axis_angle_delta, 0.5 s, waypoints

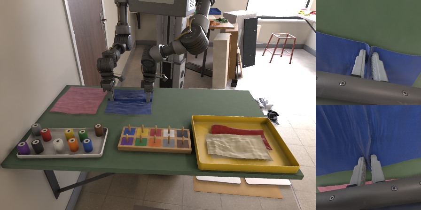R 452 -120 14, -2 6 -100, 91 41 0, 12. L 365 71 14, 3 -6 -100, 91 42 0, 14. Base. Camera 1276 563 664, -75 -35 -55, -43 90 1

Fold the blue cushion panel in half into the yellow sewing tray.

right position: 0.1 0.1 0.0; rotation: 0.71 0.71 -0.02 0.6; gripper: 1.6
left position: 0.1 0.1 -0.1; rotation: 0.61 0.22 0.76 0.2; gripper: 1.7
base: 0.0 0.0 0.0
